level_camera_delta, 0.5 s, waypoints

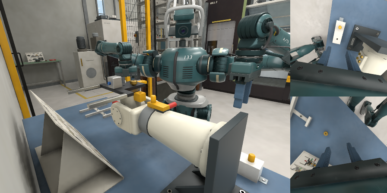R -102 217 786, 0 100 0, 100 0 6, 48. L 286 174 438, -1 100 0, -75 0 -66, 44. Base. Camera 417, -1 32 95, 100 4 0

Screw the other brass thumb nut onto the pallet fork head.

R435593507500433500500 L500500500 B500500500
